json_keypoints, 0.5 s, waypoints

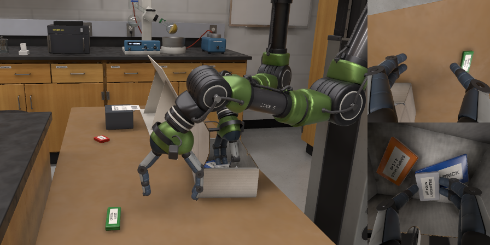R 377 -2 34, 0 0 -100, -6 -100 0, 40, tips 0 -29 145, 12 28 146, -12 28 146. L 629 199 97, 0 2 -100, 91 -41 0, 87, tips 0 53 145, 12 -51 147, -12 -52 146. Base. Camera 887 856 464, -38 -88 -29, -92 39 3
{"right": {"points": [377.1, -2.3, 154.1, 379.1, 27.4, 34.0, 375.4, -32.2, 34.1], "thumb": [0.0, -29.1, 145.2], "index": [11.5, 27.7, 146.0], "middle": [-11.5, 27.8, 146.0]}, "left": {"points": [628.5, 196.3, 216.5, 677.9, 177.0, 96.2, 580.1, 220.8, 96.8], "thumb": [0.0, 52.7, 145.3], "index": [11.5, -51.3, 146.5], "middle": [-11.5, -52.0, 146.3]}, "base": [0.0, 0.0, 0.000]}

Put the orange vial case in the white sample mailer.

{"right": {"points": [376.9, -2.3, 152.3, 378.4, 20.4, 32.3, 375.7, -24.7, 32.3], "thumb": [0.0, -15.6, 142.0], "index": [11.5, 15.3, 143.1], "middle": [-11.5, 16.0, 143.1]}, "left": {"points": [739.7, 122.5, 195.1, 790.8, 105.5, 75.2, 688.8, 138.7, 75.0], "thumb": [0.0, 53.1, 145.2], "index": [11.5, -51.6, 146.5], "middle": [-11.5, -52.3, 146.6]}}
